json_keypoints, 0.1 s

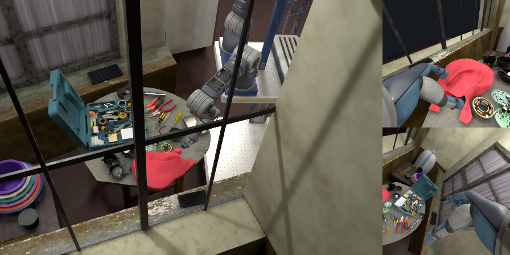R 501 54 926, 0 0 -100, 100 0 0, 81, tips 13 -10 103, 18 89 104, 3 90 105, -11 90 102. L 495 331 144, 67 -3 -75, -12 -99 -7, 63, tips 13 -1 105, 20 -77 106, 5 -77 105, -9 -34 56. Camera 642 1551 1801, -9 -62 -78, -100 6 7
{"right": {"points": [501.3, 54.3, 1046.4, 450.8, 54.2, 926.5, 551.4, 54.2, 926.3], "thumb": [12.5, -10.3, 103.3], "index": [17.8, 89.0, 104.3], "middle": [3.3, 89.6, 105.3], "ring": [-10.6, 89.9, 102.2]}, "left": {"points": [415.3, 334.1, 233.0, 490.1, 289.3, 140.7, 500.3, 371.8, 146.4], "thumb": [12.5, -1.4, 104.9], "index": [19.5, -77.4, 105.6], "middle": [5.2, -77.2, 105.3], "ring": [-8.5, -33.8, 55.5]}}

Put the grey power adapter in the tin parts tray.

{"right": {"points": [501.2, 54.2, 1046.4, 450.8, 54.2, 926.4, 551.4, 54.2, 926.3]}, "left": {"points": [388.7, 316.2, 193.5, 473.6, 271.5, 110.2, 478.4, 354.9, 112.3], "thumb": [12.6, -1.2, 104.9], "index": [19.5, -77.6, 105.6], "middle": [5.2, -77.3, 105.3], "ring": [-8.4, -33.8, 55.9]}}
